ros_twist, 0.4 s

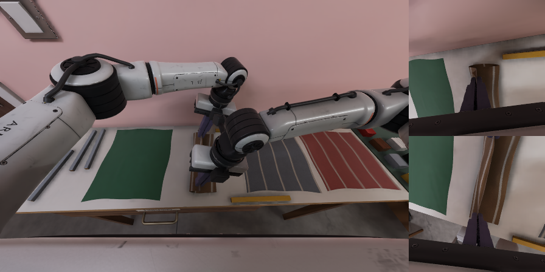R 295 13 851, -1 33 -95, 3 -94 -33, 3. L 488 12 851, -2 33 -95, 3 -94 -33, 3. Base. Head 0 52. Camera 145 0 1275, 61 0 -79, 0 -100 0

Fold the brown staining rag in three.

right_twist: {linear: {x: 0.000, y: -0.045, z: -0.039}, angular: {x: 0.20, y: 0.02, z: 0.00}}
right_gripper: {position: 0.004}
left_twist: {linear: {x: 0.002, y: -0.042, z: -0.038}, angular: {x: 0.18, y: -0.01, z: -0.01}}
left_gripper: {position: 0.004}
cmd_vel: {linear: {x: 0.000, y: 0.000}, angular: {z: 0.000}}
head: {pan: 0.00, tilt: 0.00}
